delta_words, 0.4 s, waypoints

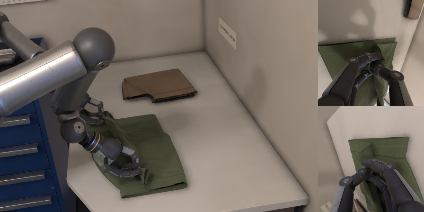R -133 763 1020, 67 73 11, -72 68 -11, 0, tips 0 -7 144, 23 -11 139, 0 10 146, -23 -6 143. L -282 768 1365, 67 74 10, 73 -67 10, 0, tips 0 5 141, 23 12 139, 0 -11 148, -23 4 143. Base. Camera 815, -4 47 88, 100 8 0

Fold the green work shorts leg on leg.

R left 2 down 1 near 2 cw 1t500530479i500499499m500479491r500491494 L left 4 down 1 away 1 tipaway 0t500478486i500501500m500525488r500509494 B500500500
